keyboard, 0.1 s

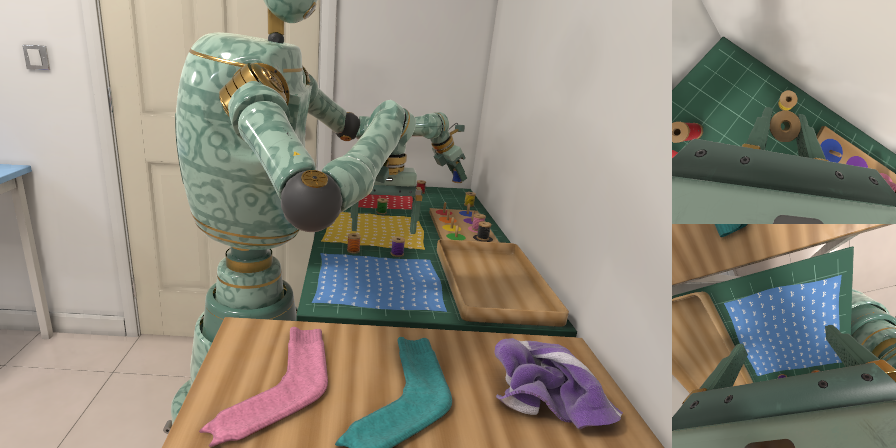R 113 358 932, 1 100 0, -100 1 4, 110. L 432 413 1575, 54 81 20, 34 1 -94, 33. Base. Camera 521, 1 36 93, 100 -4 0

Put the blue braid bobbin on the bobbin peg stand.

L> d2 s20 e3 x3
